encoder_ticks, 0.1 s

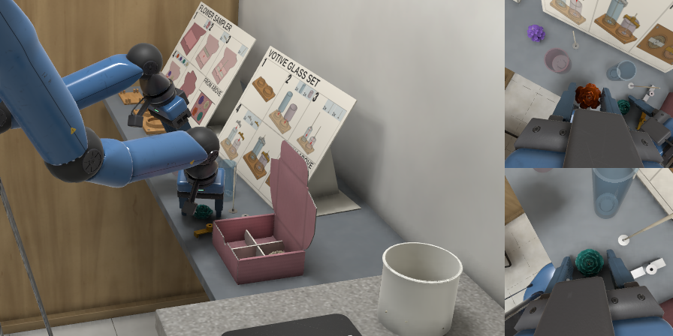R joints -39 22 61 21 -60 -45, 473 195 19, 10 49 -87, 98 -21 0, 63. L joints 12 -10 120 -7 -84 15, 448 321 128, 40 21 -89, 47 -88 0, 45. Torso joints 800. Base. Camera 220 -1407 848, 20 89 -41, 98 -20 5
1602,2293,2743,2288,1363,1533,63,2181,1934,3418,1966,1089,2221,45,800,0,0,2048

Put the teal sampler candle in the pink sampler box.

1602,2293,2743,2288,1362,1533,47,2181,1934,3419,1966,1088,2221,43,800,0,0,2048
